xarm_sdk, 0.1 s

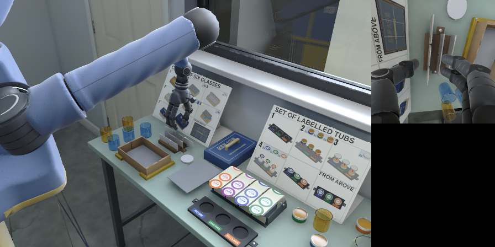R 733 41 107, -15 -4 -99, -97 -20 15, 45, tips 0 -40 177, 15 27 178, -15 27 178. Base. Camera 37 -1097 931, 46 71 -53, 84 -55 -1
arm.set_servo_cartesian([733.3, 41.1, 106.5, 171.1, -0.4, -78.1])
arm.set_gripper_position(252)
arm.move_thumb(0.0, -40.5, 177.1)
arm.move_index(15.2, 27.0, 178.5)
arm.move_middle(-15.2, 27.3, 178.5)
base.move(0.0, 0.0, 0.0)

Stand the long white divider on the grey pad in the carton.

arm.set_servo_cartesian([733.9, 41.5, 103.3, 171.6, -0.3, -78.1])
arm.set_gripper_position(147)
arm.move_thumb(0.0, -27.5, 177.1)
arm.move_index(15.2, 21.0, 178.5)
arm.move_middle(-15.2, 20.3, 178.5)
base.move(0.1, -0.1, 0.0)
